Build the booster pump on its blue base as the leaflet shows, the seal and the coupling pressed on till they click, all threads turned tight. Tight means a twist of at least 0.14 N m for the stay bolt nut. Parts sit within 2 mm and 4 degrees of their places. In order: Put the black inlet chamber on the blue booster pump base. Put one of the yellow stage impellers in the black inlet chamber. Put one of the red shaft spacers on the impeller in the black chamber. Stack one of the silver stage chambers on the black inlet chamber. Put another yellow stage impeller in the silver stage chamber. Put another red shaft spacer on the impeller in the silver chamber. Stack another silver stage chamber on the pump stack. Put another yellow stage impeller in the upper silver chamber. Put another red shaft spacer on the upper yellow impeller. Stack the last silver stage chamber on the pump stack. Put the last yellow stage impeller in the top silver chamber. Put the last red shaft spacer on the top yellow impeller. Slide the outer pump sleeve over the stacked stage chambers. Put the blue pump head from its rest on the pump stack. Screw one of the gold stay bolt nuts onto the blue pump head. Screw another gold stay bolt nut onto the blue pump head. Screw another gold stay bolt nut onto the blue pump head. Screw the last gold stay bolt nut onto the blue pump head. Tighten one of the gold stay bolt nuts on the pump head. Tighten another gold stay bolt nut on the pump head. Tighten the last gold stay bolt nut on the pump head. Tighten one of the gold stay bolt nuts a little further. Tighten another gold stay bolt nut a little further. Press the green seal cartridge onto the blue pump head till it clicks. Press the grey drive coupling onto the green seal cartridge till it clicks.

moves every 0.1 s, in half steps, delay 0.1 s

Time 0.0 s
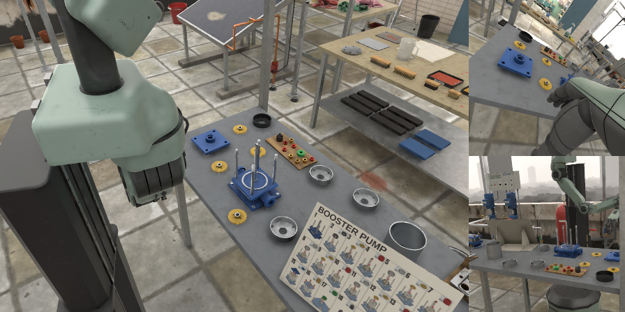C541 R419728520500600500598500520115t519487648i527625649m505626650r484626645e427690434

hold
Rm500498500
Ri497500500m500477498r500488501
Ri495500500m501448482r500451492
Ri493500499m502435455r502430465
Rm502452449r503439438
Rm502479463r504471444
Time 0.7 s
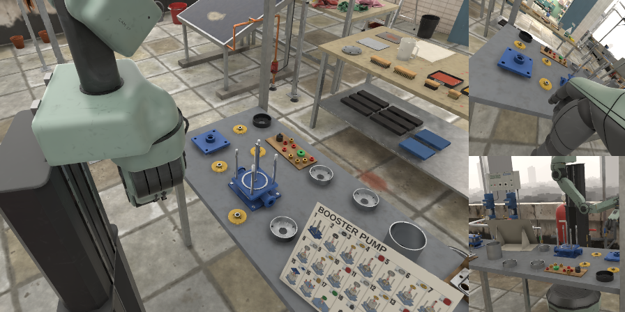C541 R419728520500600500598500520084t519487647i521622650m507558610r485555612e427690434

Rm501495485
Rm501498492
Ri500502499m500500494r500500497
R520500496t500501500i500501500m500500496
R549498492502502502500t500504501i500498500m500500497r500500498
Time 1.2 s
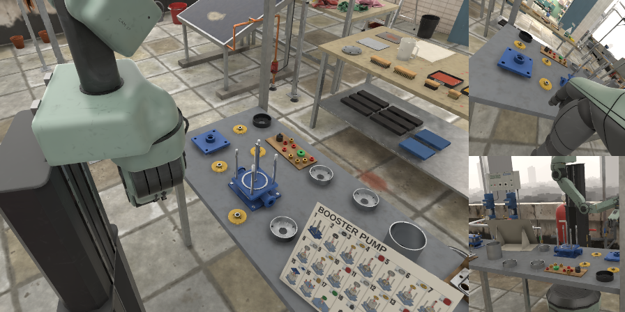C541 R420728520500600500598500520080t520487648i520619650m508553590r487548580e428691434

R577498486507502503500t500502501i500503499m500500499r499500500
R594498482507502503500m500500501r500500501
R603500476506504501500m500500501r500500501
R602500470508504500500
R598500463508504500500
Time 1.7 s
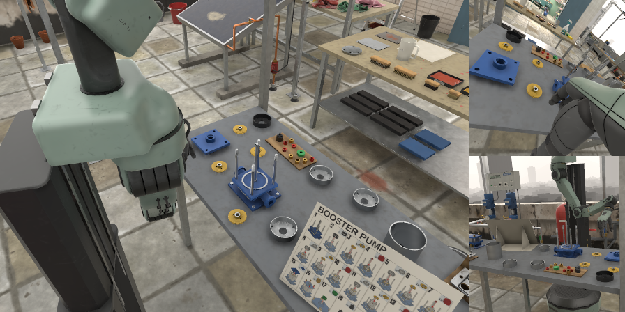C541 R449728513498600507598501517079t520489648i520622649m508552590r487548580e442700424

R595500455509504502500
R591502446511504502500
R584504435511504502500
R572504423510504500500
R557504412508506500500
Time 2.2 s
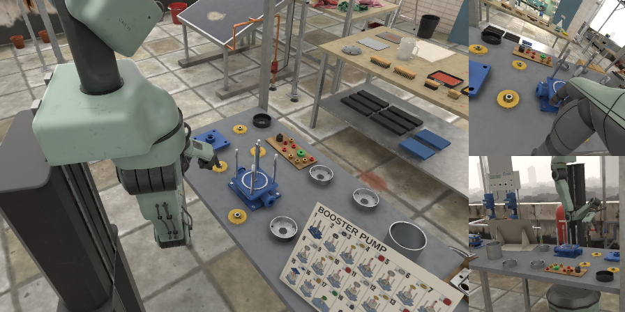C541 R471728495495598517599502514079t520489648i520622649m508552590r487548580e453710403

R548506406508504500500
R543510405506504501500
R535516415506504501500
R527520435508504500500
R516518462506504501500
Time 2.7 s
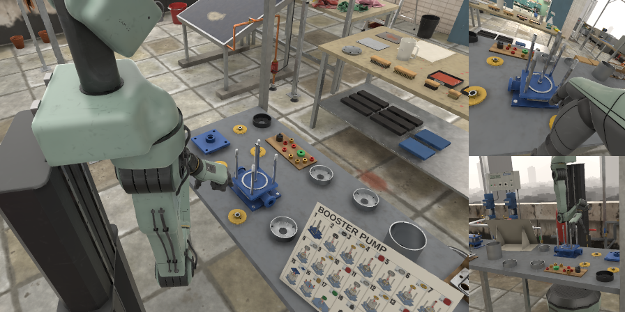C541 R481731474495597525599503511079t520489648i520622649m508552590r487548580e457713375

R505508487
hold
hold
hold
B499500502
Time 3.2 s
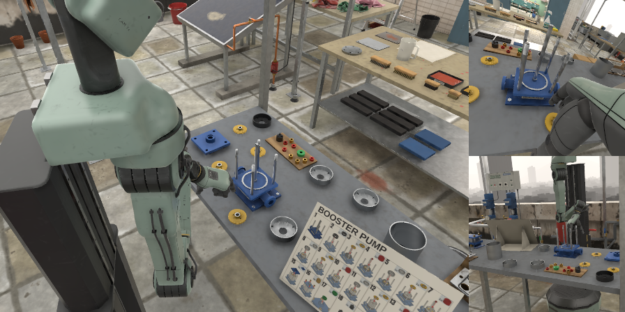C541 R482732473495597526599503510079t520489648i520622649m508552590r487548580e457713373

B497500508
B495500517
B492500526
R498500500 B489500533
B487500540
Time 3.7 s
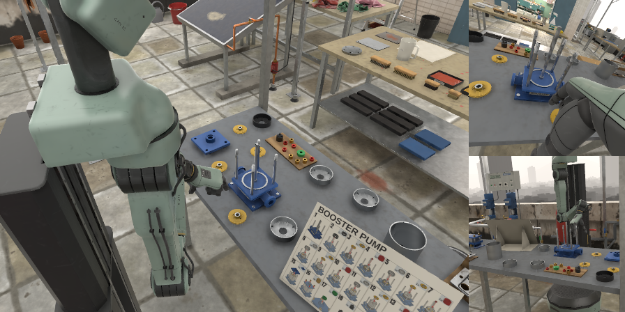C541 R471732475493597525598503517079t520489648i520622649m508552590r487548580e453713373

B485499546
B483499552
R498500500 B481499555
B480499559
B479499562
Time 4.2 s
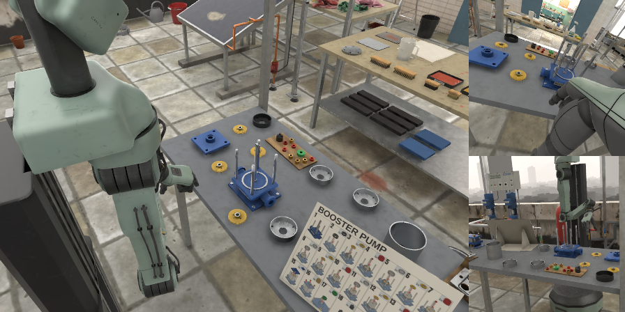C541 R439733477488597523593503537079t520489648i520622649m508552590r487548580e443713374

B479499564
B479499565
B479499565
B479499563
B480499560
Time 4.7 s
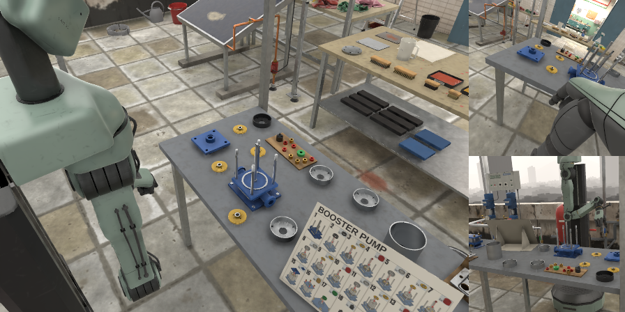C541 R402732470483597519581503559079t520489648i520622649m508552590r487548580e432713372

B481499557
B482499553
B484499547
B487499540
B489499533
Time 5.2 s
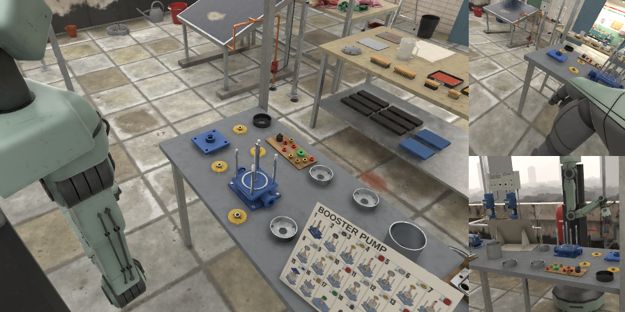C541 R374732458479597516568503574079t520489648i520622649m508552590r487548580e423713368

B491499526
R502500500 B494500518
R504500501 B496500510
R502500502 B499500505
B505500506
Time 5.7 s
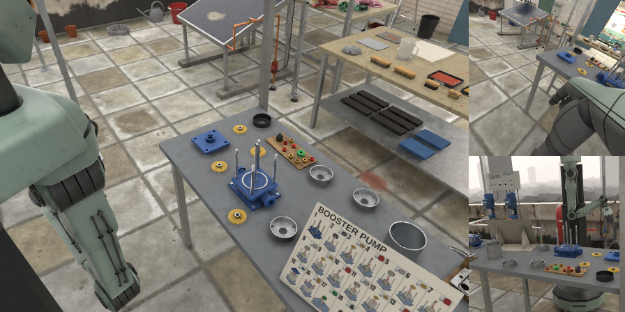C541 R366732454478597514563503578079t520489648i520622649m508552590r487548580e420713366

B512500513
B518500523
B524500531
B530501539
B536501546
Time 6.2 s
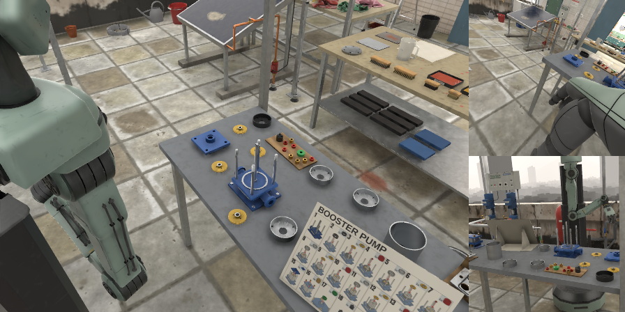C541 R363732459477597512555503583079t520489648i520622649m508552590r487548580e425713377

B540502550
B544502555
R498500500 B547502559
B549503562
B551503565
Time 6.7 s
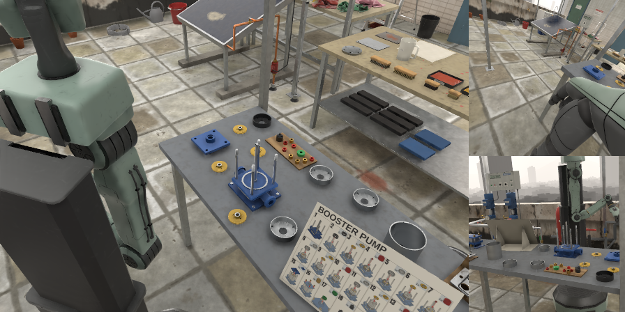C541 R352732469475596507536503593079t520489648i520622649m508552590r487548580e430713402

B552503564
B552503564
B551503563
B549503561
B546503558
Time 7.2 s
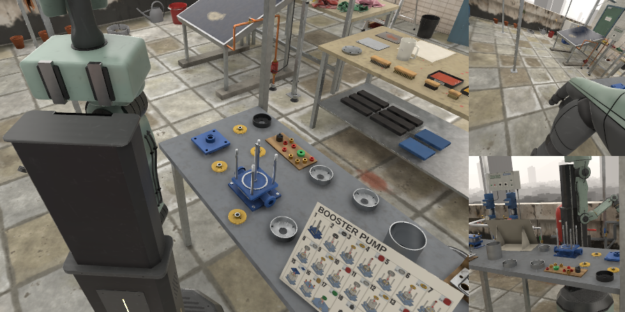C541 R337732477474597500512503599079t520489648i520622649m508552590r487548580e429713432

B542503552
B538502546
B534502540
R502500500 B529501534
B523501527
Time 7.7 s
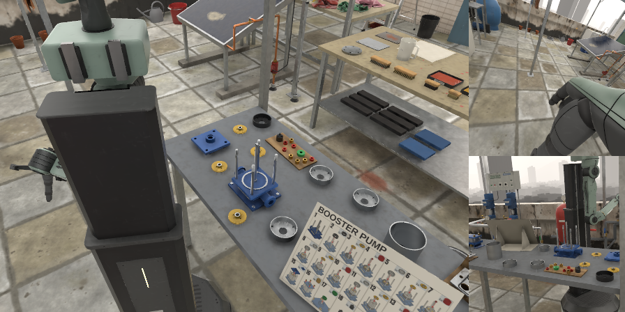C541 R325732481474597496494503600079t520489648i520622649m508552590r487548580e424713453

B516501520
B509501512
hold
B501501495
R500500500 B503501484
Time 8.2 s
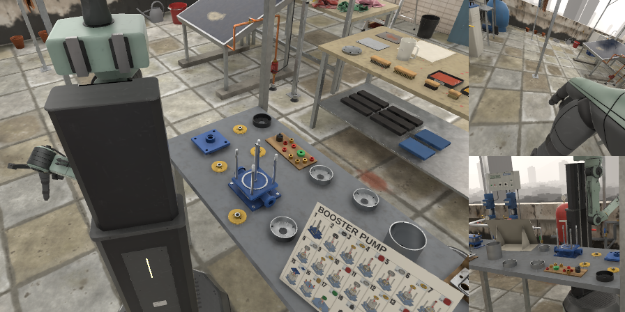C541 R323732482474597495491503600079t520489648i520622649m508552590r487548580e423713457

B505501472
R501500506 B506501462
B507500454
B509500447
B510500442
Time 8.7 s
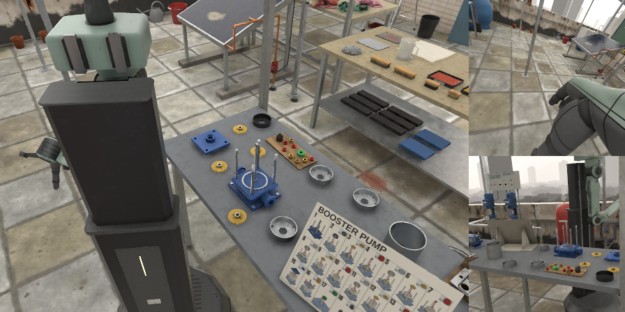C541 R330732501474597499506503600079t520489648i520622649m508552590r487548580e425713461

R500500502 B510500439
B510500437
B510500438
B510500441
B509500446
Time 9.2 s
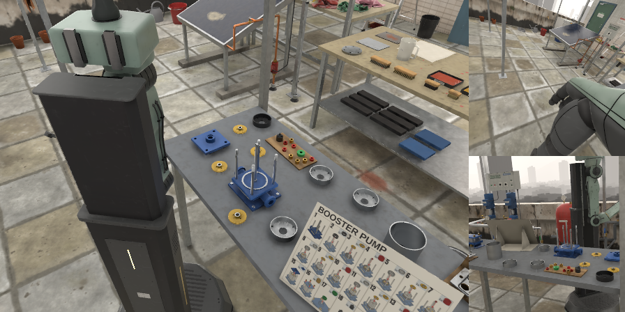C541 R347732526474597505528503596079t520489648i520622649m508552590r487548580e430713465

B508500452
B506500461
B505500471
B503500483
R498500498
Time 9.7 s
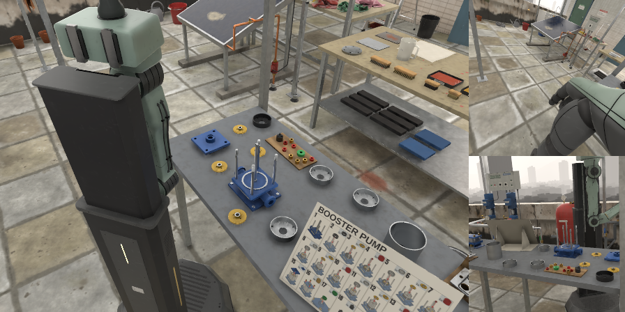C541 R359732539475596508541503591079t520489648i520622649m508552590r487548580e433713467

hold
hold
hold
hold
hold
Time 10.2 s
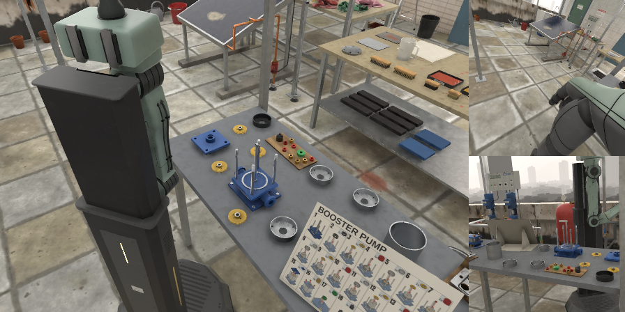C541 R359732538475597508541503591079t520489648i520622649m508552590r487548580e433713467

R529500512500504500500
R558500524500508500500
R578500532500510500500
R591500536500510500500
R596500539502512500500
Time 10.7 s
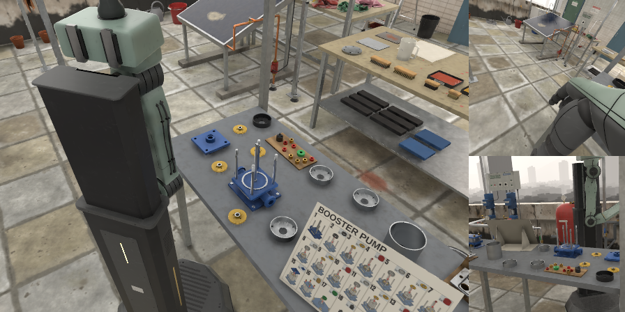C541 R375733545475597509547503588079t520489648i520622649m508552590r487548580e439713461

R594500539502512500500
R592500540502512500500
R592500540502512498500
R592500538502512498500
R592500538502512498500
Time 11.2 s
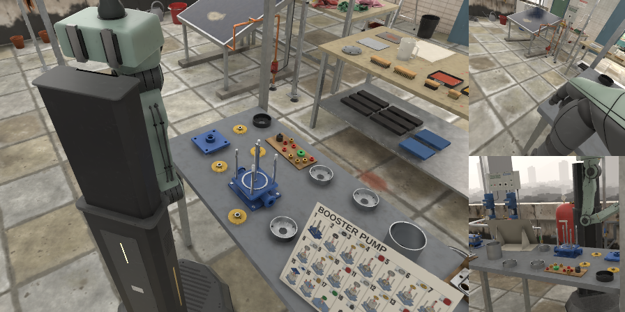C541 R401733556476596512556503583079t520489648i520622649m508552590r487548580e439712452

R592500538502512498500
R592500540502512498500
R593500542502512498500
R595500541502514500500
R595500541500514500500
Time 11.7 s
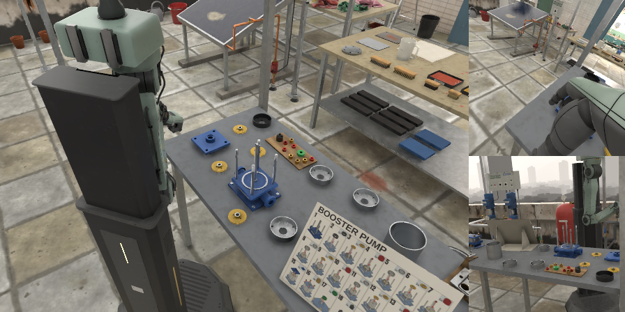C541 R427733567478596515565503576079t520489648i520622649m508552590r487548580e432712454

R597502541500512498500
R597500541502512498500
R595500541502512498500
R595500543502512498500
R597500543500514498500
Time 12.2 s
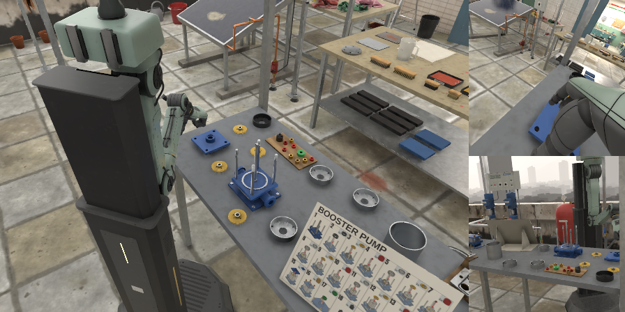C541 R457733579479596517574504568079t520489648i520622649m508552590r487548580e430713468

R597500543500514498500
R597500543502512498500
R597500541502512498500
R597498541500512498500
R595498543500512498500
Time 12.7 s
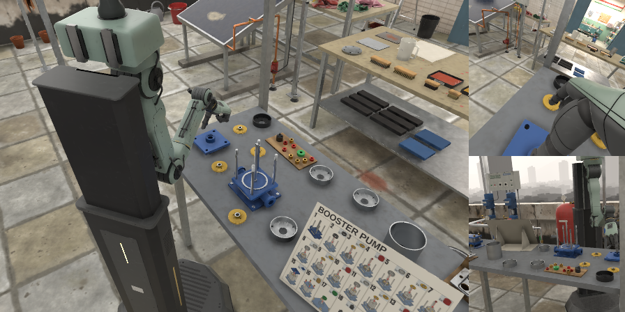C541 R481733589481596519580504560079t520489648i520622649m508552590r487548580e438712485

R595500543502514498500
R595500541502514498500
R595498541500512498500
R595498541500510498500
R597500543502508498500
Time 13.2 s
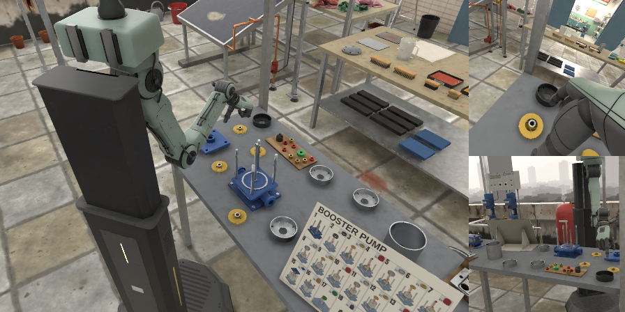C541 R508733601484596521586504550079t520489648i520622649m508552590r487548580e450706501

R597502543502508498500
R595502543500510498500
R595502543500510498500
R595504541502512498500
R577508535502514498500
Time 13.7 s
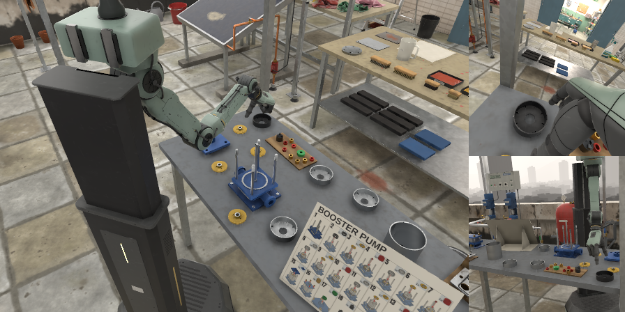C541 R537735613486597522591504541079t520489648i520622649m508552590r487548580e466695515

R554512525502516498500
R530508516502512498500
hold
hold
hold
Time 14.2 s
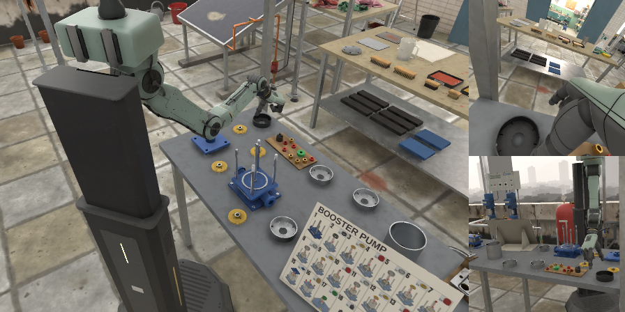C541 R543736615488597523593503535079t520489648i520622649m508552590r487548580e470690520

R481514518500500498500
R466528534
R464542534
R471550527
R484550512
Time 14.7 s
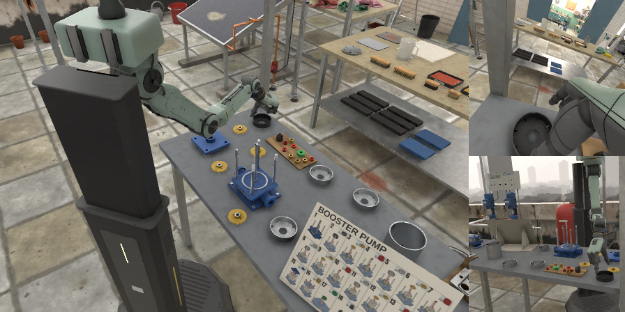C541 R536745622489597523593503535079t520489648i520622649m508552590r487548580e467690523

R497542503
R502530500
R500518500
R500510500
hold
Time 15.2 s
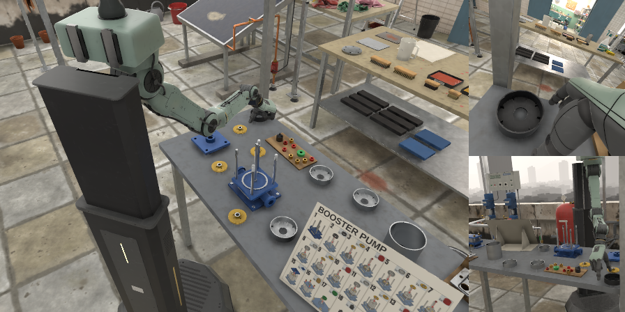C541 R536753623489597523593502536079t520489648i520622649m508552590r487548580e467689524

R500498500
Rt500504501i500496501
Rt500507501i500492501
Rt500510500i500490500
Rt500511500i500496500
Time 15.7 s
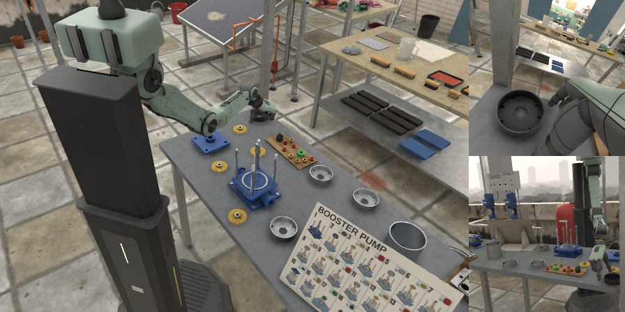C541 R536753623489597523593502535068t520496649i520614650m508552590r487548580e467689523

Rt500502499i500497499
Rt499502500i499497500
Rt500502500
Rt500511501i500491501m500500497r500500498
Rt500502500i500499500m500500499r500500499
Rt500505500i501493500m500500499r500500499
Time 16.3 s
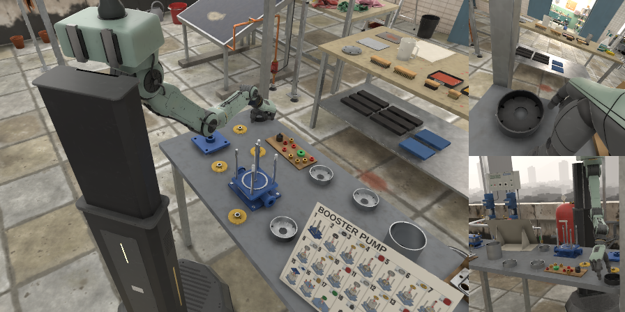C541 R536753623489597523593502535054t520506649i519606650m508552588r487548579e467689523

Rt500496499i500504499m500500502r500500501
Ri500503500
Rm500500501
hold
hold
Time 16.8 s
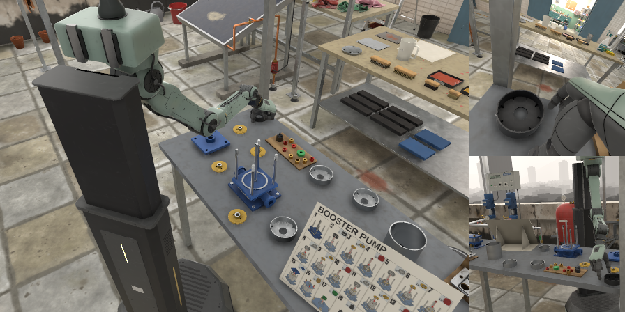C541 R536753623489597523593502535058t520503648i519609650m508552590r487548580e467689523

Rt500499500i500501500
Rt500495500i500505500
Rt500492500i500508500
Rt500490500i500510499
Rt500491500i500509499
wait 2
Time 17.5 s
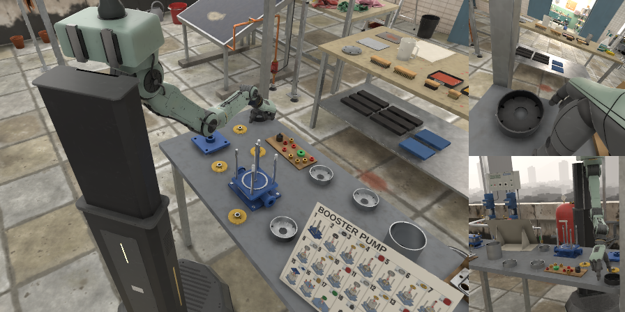C541 R536753623489597523593502535078t520490648i519623649m508552590r487548580e467689523

hold
R500498500
R500486500
R500472500
R500458500
R500448500
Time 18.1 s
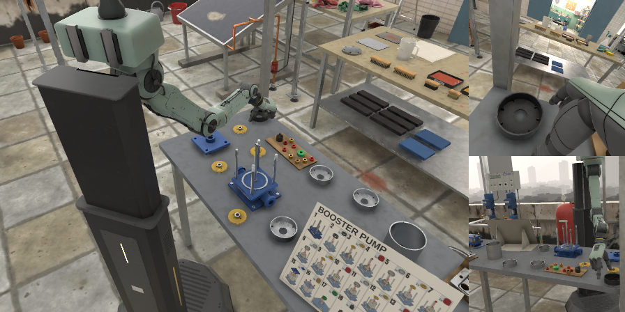C541 R536748623489597523594502535079t520490648i519623649m508552590r487548580e467690523

R500446500
R498454500500500500500
R498472500
hold
hold
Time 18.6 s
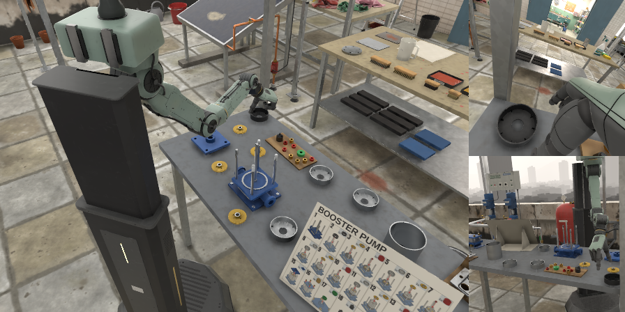C541 R535737623489597523594502535079t520490648i519623649m508552590r487548580e467690523

hold
hold
hold
R502500500
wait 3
R494508528500510500500
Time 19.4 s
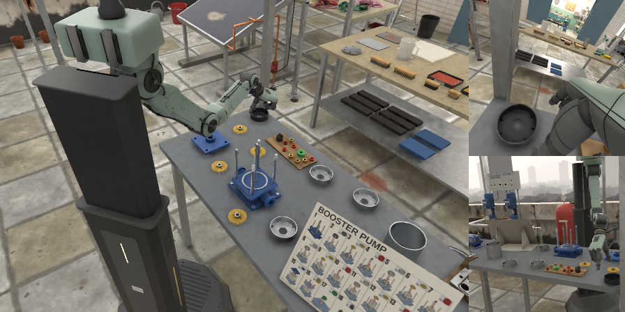C541 R536737623489597523594502535079t520490648i519623649m508552590r487548580e467689523

R487516556500520500500
R488526560500522500500
R488536550500520500500
R491540535500514500500
R495544515
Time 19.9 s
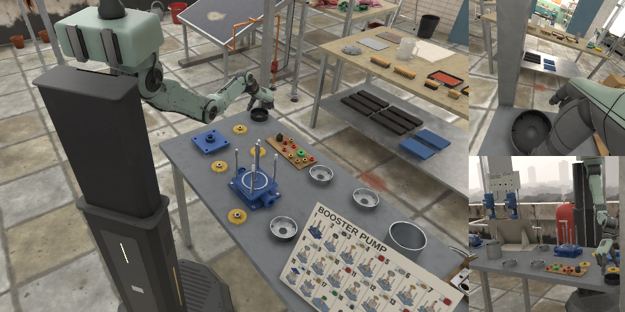C541 R533744635492597525598503520079t520490648i519623649m508552590r487548580e468677537

R498542502
R500530500
R500514502
R500506500
hold
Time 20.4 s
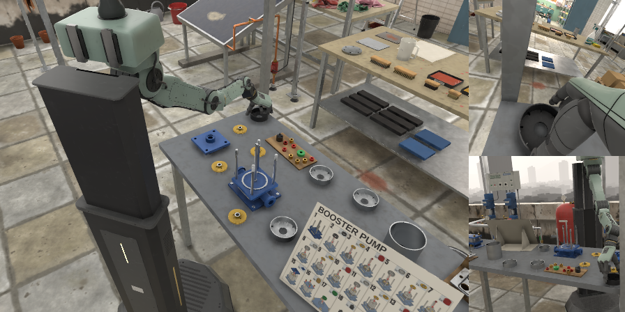C541 R533752637493597525598503518079t520490648i519623649m508552590r487548580e469674540

hold
Rt500505500i500497501
Rt500508500i500493501
Rt500510500i500490501
Rt500505500i500490500
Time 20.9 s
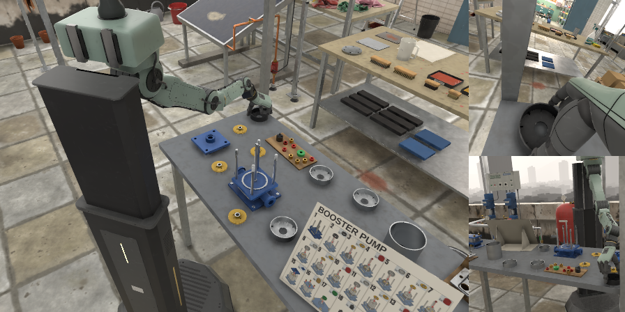C541 R533752636493597525598503518067t520497649i519615650m508552590r487548580e469674539

Rt500501500i500497499
Rt499508501i500496501m500500499r500500499
Rt500517501i501489502m500500496r500500496
Rt500523501i501482502
Rt501520501i501481502m500500496r500500496
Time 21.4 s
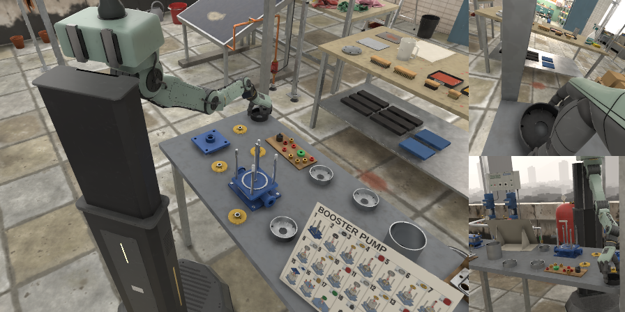C541 R533752636493597525598503518064t519501649i520614650m508552586r487549576e469674539

Rt501521500i501479501m500500496r500500497
Rm500500496r500500497
Rm500500496r500500497
Rm500500496r500501497
hold
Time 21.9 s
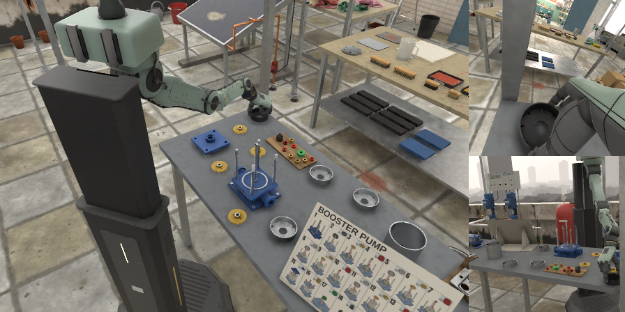C541 R533752636493597525598503518063t519501649i520613650m508552580r487549571e469674539

Rm500500497r500501497
R500494500m500501497r500501497
R500484500e500486498
R500466500e500468500
R500450500t502521501m500501499r500502499e500462498
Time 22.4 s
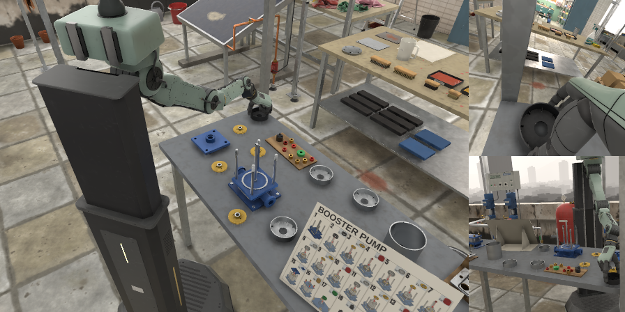C541 R533749637493597525598503518064t519501649i519613650m508553577r487550568e468671539

R500444498e497468495
R500452498e499466496
R500458500e500460500
R500460500e500460500
R500458500e500460500
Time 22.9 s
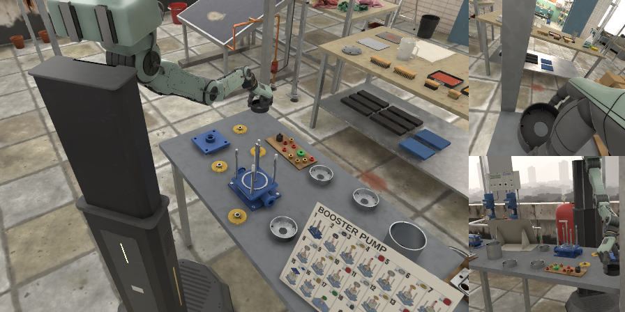C541 R533736636493597525598503518064t520501649i519613650m508554576r487552567e468661539

R500458500e500460500
R500466500e502458502
R500482500e503466503
Re500484502
hold
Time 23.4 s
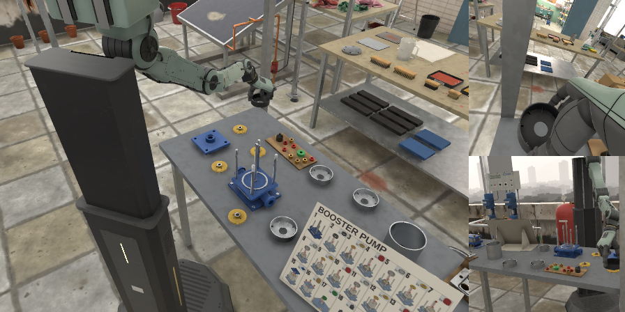C541 R533730636493597525598503518064t520501649i519613650m508554576r487552567e469652540

hold
hold
R498490482
R497482466500498500500
R496482460
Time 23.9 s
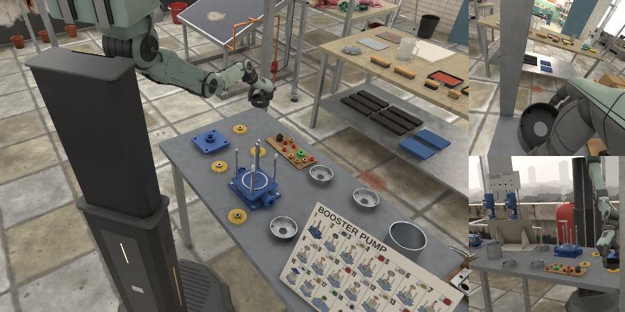C541 R533728632493597525598503519064t520501649i519613650m508554576r487552567e467658534

R495478456
R495476446500498500500
R493474440500496500500
R494470432
R494466424500496500500
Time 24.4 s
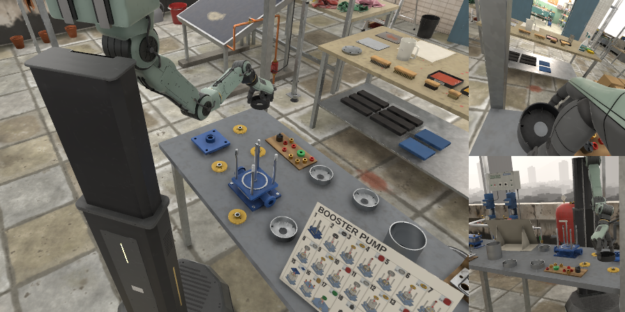C541 R531721615493597525598502521064t520500649i519613650m508554576r487552567e461672519

R492464416
R491462410500496502500t500521500
R491460408
R492460406498496500500
R492460404498496500500
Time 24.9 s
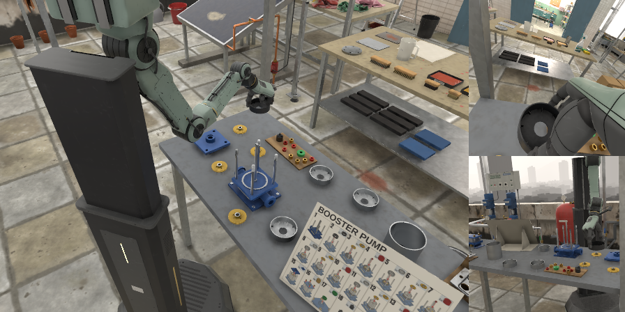C541 R528710590492596525597502525064t520501649i519613650m508554576r487552567e455683501

R492460404498496500500
R492460406498496502500
R492460406498496502500
R492460404500496500500
R492460404500496500500
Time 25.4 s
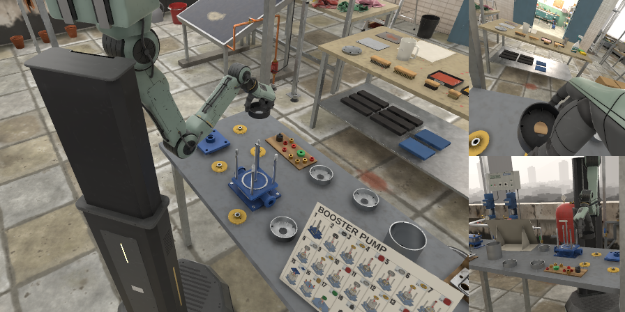C541 R526700563491596525596502528064t520501649i519613650m508554576r487552567e449688487

R492460406498496500500
R492460406498496502500
R492460404498496502500
R492460406498496500500
R492462406498496500500
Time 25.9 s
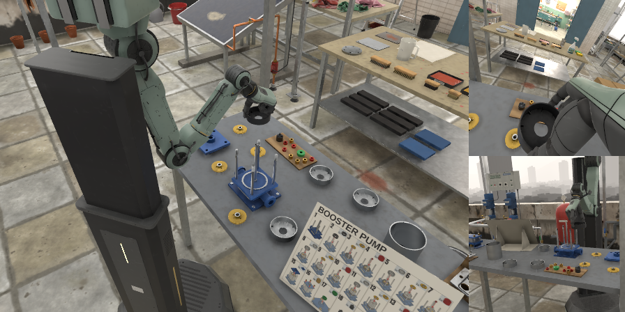C541 R523689537490596525595502532064t520501649i519613650m508554576r487552567e444690477

R494462403498496502500
R493464401498496502500
R493466401
R493472401498496500500
R493484401498494500500
